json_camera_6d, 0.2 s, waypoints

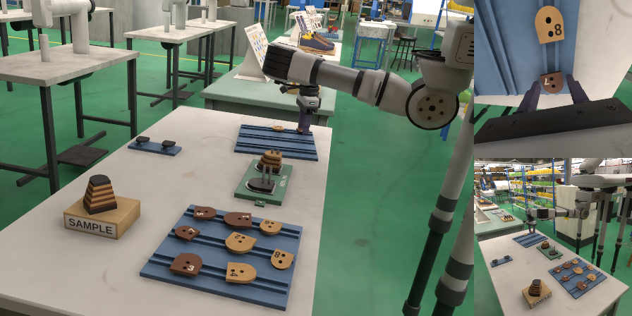R 234 -105 1485, -7 92 39, -11 -40 91, 52. Base. Camera 494, 8 -92 -39
{"arm": {"position": [0.234, -0.105, 1.485], "rotation": [-0.991, -0.024, -0.132, -0.111, -0.398, 0.910], "gripper": 0.052}, "base": [0.000, 0.000, 0.000]}

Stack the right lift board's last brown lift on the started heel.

{"arm": {"position": [0.234, -0.106, 1.485], "rotation": [-0.991, -0.024, -0.132, -0.111, -0.399, 0.910], "gripper": 0.031}, "base": [0.000, 0.000, 0.000]}
